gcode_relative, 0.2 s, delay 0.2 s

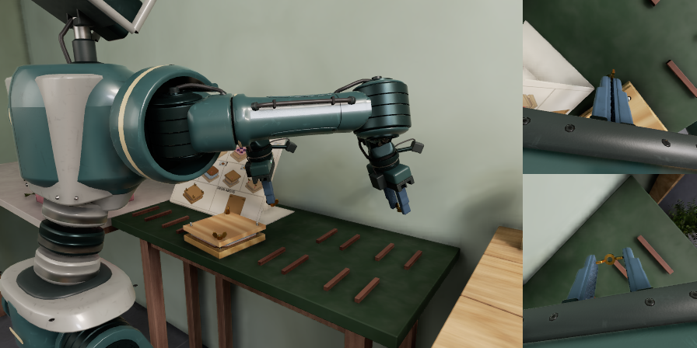R 600 -381 113, 35 -20 -92, -51 -86 -1, 34. L 461 -76 111, 23 -7 -97, -84 -52 -16, 2. Base. Camera -314 -694 434, 74 62 -25, 64 -77 -2

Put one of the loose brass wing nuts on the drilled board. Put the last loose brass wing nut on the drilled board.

T1 G91 G1 X-25.5 Y42.2 Z-0.2 A0.4 B0.2 C3.3 S0.0
T2 G91 G1 X-22.8 Y19.7 Z0.4 A-0.9 B0.8 C6.6 S0.4
